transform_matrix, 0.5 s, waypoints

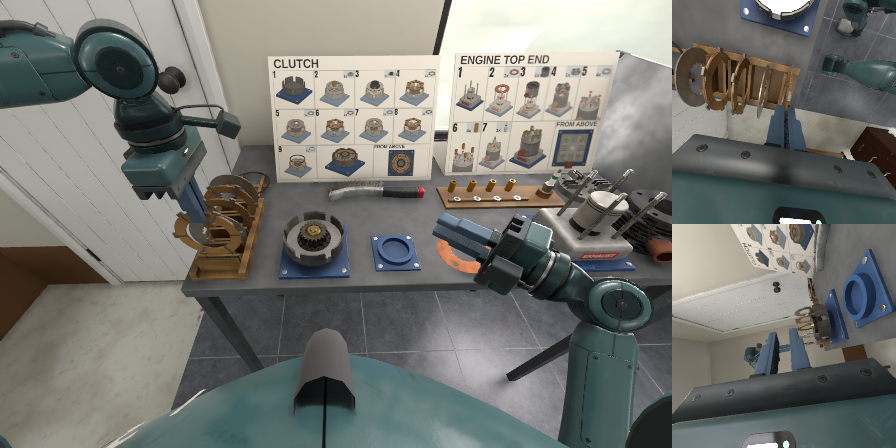R 390 -182 136, 64 77 1, 0 1 -100, 16. L 416 205 153, 0 0 -100, -100 1 0, 3. Base. Camera 110 -2 434, 70 -2 -72, -3 -100 0
right matrix: 0.768 0.001 0.640 0.390 -0.640 0.013 0.768 -0.182 -0.008 -1.000 0.011 0.136; gripper: 0.016
left matrix: -0.008 -1.000 -0.001 0.416 -1.000 0.008 -0.005 0.205 0.005 0.001 -1.000 0.153; gripper: 0.003
base: 0.000 0.000 0.000

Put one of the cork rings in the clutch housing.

right matrix: 0.767 0.005 0.641 0.390 -0.641 0.018 0.767 -0.182 -0.008 -1.000 0.017 0.136
left matrix: -0.007 -0.985 0.172 0.416 -1.000 0.007 0.002 0.109 -0.003 -0.172 -0.985 0.198; gripper: 0.000
